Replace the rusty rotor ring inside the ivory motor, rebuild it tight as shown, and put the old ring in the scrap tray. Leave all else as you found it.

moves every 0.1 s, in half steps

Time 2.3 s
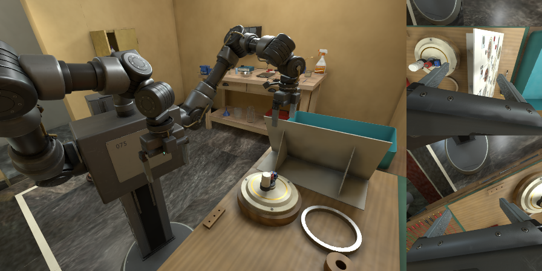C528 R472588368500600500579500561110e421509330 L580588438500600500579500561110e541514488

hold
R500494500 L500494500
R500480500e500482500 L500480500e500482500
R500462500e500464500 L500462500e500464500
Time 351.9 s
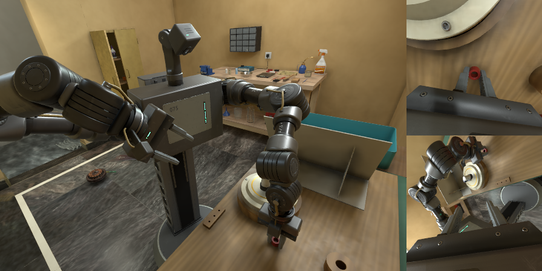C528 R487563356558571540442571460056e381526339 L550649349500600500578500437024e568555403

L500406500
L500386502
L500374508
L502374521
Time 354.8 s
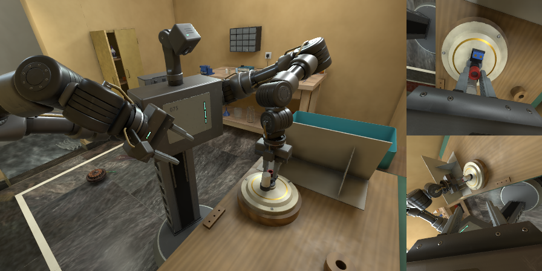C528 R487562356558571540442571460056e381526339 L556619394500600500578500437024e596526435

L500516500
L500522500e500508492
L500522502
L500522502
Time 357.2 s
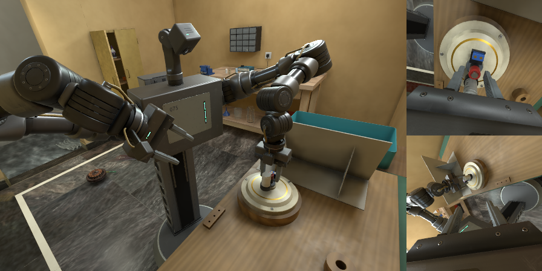C528 R487563356558571540442571460056e381526339 L556622394500600500578500437044e596528433

L498446502
L492414508
L485396519e480428543
L466402544e479428547
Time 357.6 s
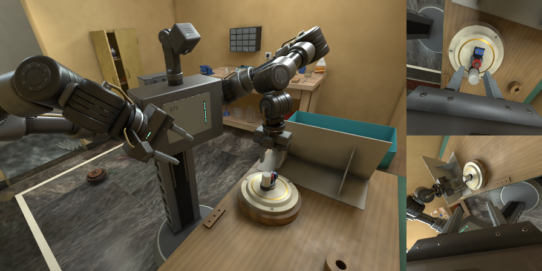C528 R487563356558571540442571460056e381526339 L554605396500600499578500437044e594518439

L444424567e480438545
L430440583e481448541
L429446587e479450540
L438454574e480458534
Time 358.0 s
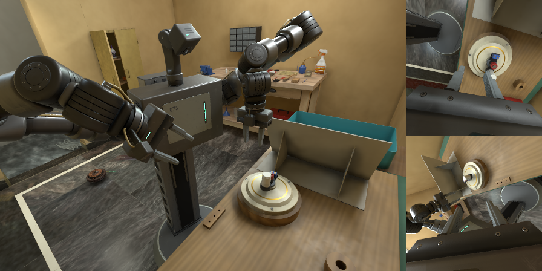C528 R487562356558571540442571460056e381526339 L541593411500600499578499437044e590507448

L452466557e484466527
L472482533
hold
hold
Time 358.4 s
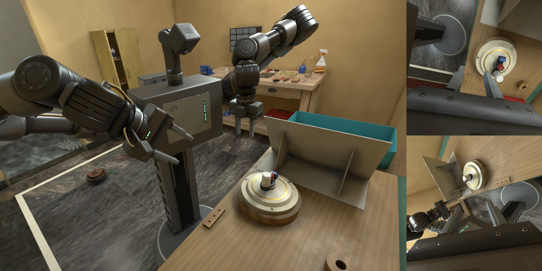C528 R487562356558571540442571460056e381526339 L537589417500600500578499437044e588502452

hold
hold
L500500502
hold
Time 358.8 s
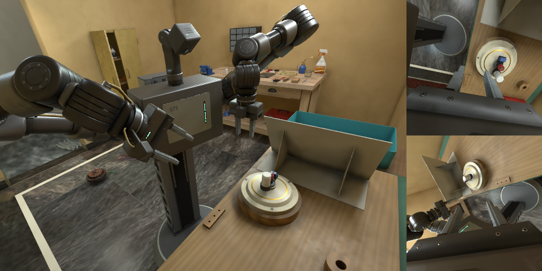C528 R487562356558571540442571460056e381526339 L537590417500600500578500437044e588502452

hold
hold
hold
hold
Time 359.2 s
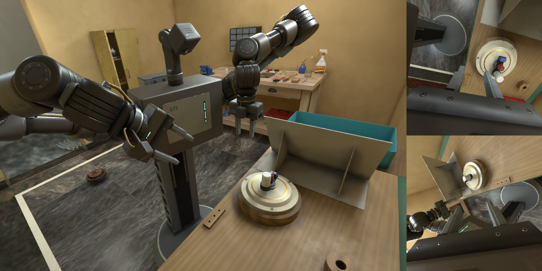C528 R487562356558571540442571460056e381526339 L537590417500600500578500437044e588502452

hold
hold
hold
hold
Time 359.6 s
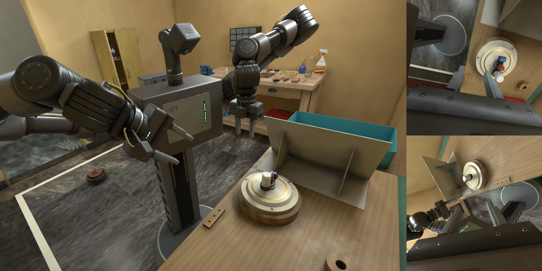C528 R487562356558571540442571460056e381526339 L537590417500600500578500437044e588502452

done
